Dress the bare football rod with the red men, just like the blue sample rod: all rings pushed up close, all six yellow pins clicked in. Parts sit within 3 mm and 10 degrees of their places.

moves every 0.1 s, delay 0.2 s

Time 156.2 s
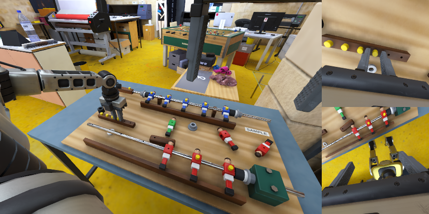C538 R524521285500600500586500448110e581478242 L444612363500600500594500467026e400535310 E533539

L501500500500500500474
hold
L500500500
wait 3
L500495500
L500489500
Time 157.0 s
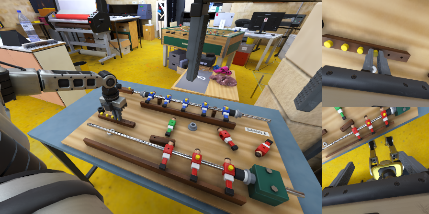C538 R524521285500600500586500448110e581478241 L444612363500600500594500467011e400535310 E533539

L500485500
L501483499
L508475494
L516468488
L526469479
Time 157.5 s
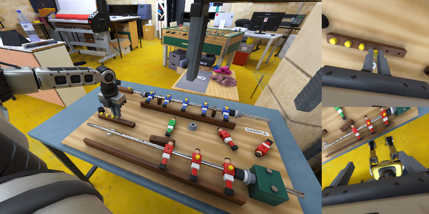C538 R524521285500600500586500448110e581478241 L444606362500600500594500467011e399534309 E533539

L535474472
L540479468
Re500501500 L542483467e513491513
L543487466e518488516
L543490466
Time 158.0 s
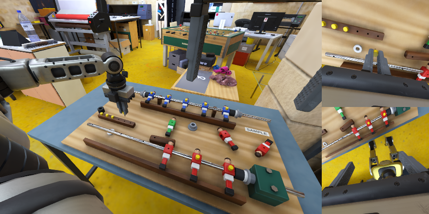C538 R524521285500600500586500448110e581478242 L460591350500600500594500467011e400532311 E533539

L543494465
L543496465
L544499466
L544503466e541488521
L542509467
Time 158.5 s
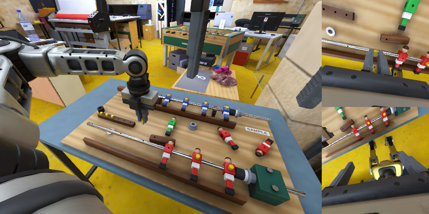C538 R524520285500600500586500448110e581477241 L484585332500600500594500467011e413526322 E533539

L537514471
L525518480
L513518490
L505512496
hold
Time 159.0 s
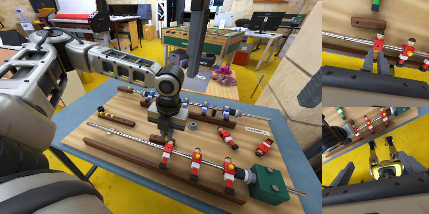C538 R524520285500600500586500448110e580477241 L505591316500600500594500467011e436523332 E533539

hold
hold
hold
L499505501
L499509502
L500512501
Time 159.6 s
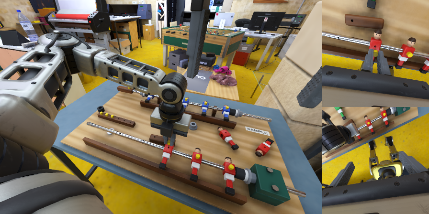C538 R524520285500600500586500448110e581477241 L507594315500600499594500467011e438524332 E533539

L500513500
L500513500
L499514500
L499514500
L499514500
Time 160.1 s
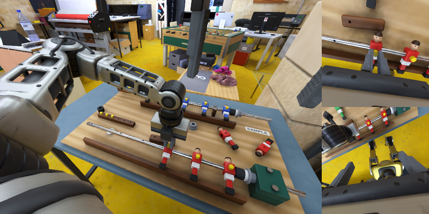C538 R524520285500600500586500448110e581477242 L507600316500600500594499467011e438527333 E533539

L499512500
hold
hold
L499506500
L499502500
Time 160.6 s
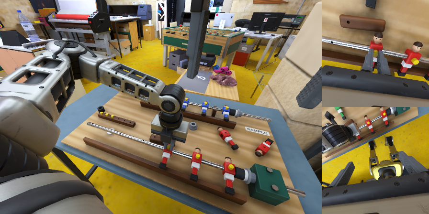C538 R524520285500600500586500448110e581478242 L507602316501600500594499467011e439528333 E533539

L499500500
L499499500500500500513
hold
L500499500
hold
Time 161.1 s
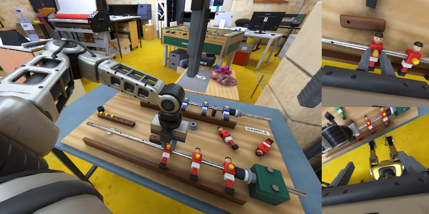C538 R524520285500600500586500448110e581477241 L506601316501600499594499467024e438528333 E533539

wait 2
L500490500e501492499
L503480501500499500500
L517474504500497500500
L533473508500494501500
L545479511500489501500
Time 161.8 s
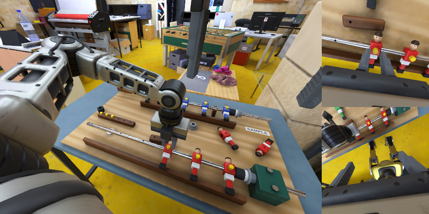C538 R524520285500600500586500448110e581477241 L507597316501600500595499467024e438526332 E533539

L551489512500486500517
L554497512500485499500e550497498
L555502513500484499500
L554506513501484500500
L554509513501484500500
